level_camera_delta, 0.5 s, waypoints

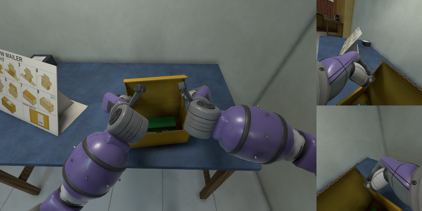R 100 391 408, -41 62 67, 84 -1 54, 0, tips 19 38 124, 16 52 126, 6 45 63, -10 43 55. L -112 391 386, 25 63 74, 94 2 -33, 0, tips 21 -37 123, 17 -52 125, 6 -46 63, -10 -43 55. Base. Head 0 48. Camera 591, 0 74 67, 100 0 0

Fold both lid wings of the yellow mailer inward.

R496527468500496502500t497528486i507467481m500500500r500500500 L512527468500504498501t495473488i507532481m500501501r500500500 B500500500
